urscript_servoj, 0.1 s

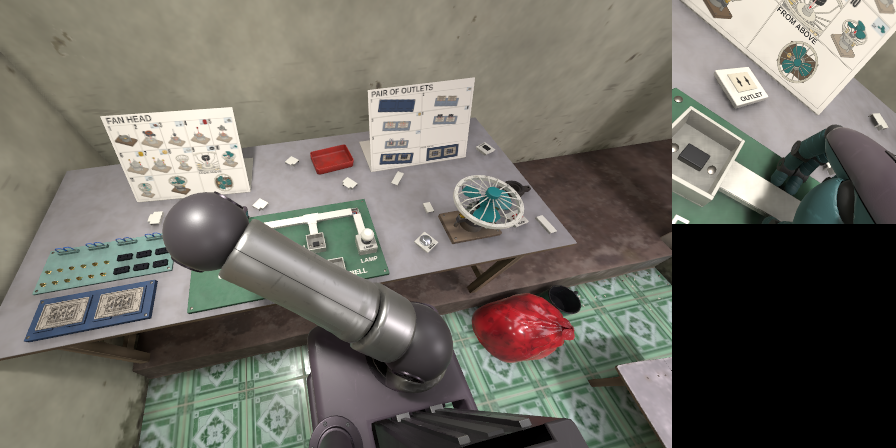R joints -59 60 -23 84 -35 17 86, 544 375 855, 1 1 -100, 100 -3 1, 27, tips 14 23 124, 23 65 125, 5 66 125, -10 43 56, -22 42 51. Torso joints 735. Base. Camera 11 142 1608, 54 -11 -83, -20 -98 0
servoj([-1.0381, 1.0540, -0.3945, 1.4612, -0.6174, 0.2959, 1.5062])
rq_move(183)
set_thumb([0.014, 0.023, 0.124])
set_index([0.023, 0.065, 0.125])
set_middle([0.005, 0.066, 0.125])
set_ring([-0.010, 0.043, 0.056])
set_little([-0.022, 0.042, 0.051])
set_torso([0.735])
set_base([0.000, 0.000, 0.0000])

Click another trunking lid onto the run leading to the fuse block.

servoj([-1.0033, 1.0035, -0.3670, 1.4689, -0.6195, 0.3196, 1.4557])
rq_move(159)
set_thumb([0.015, 0.017, 0.124])
set_index([0.023, 0.074, 0.125])
set_middle([0.006, 0.075, 0.125])
set_ring([-0.010, 0.042, 0.060])
set_little([-0.022, 0.041, 0.055])
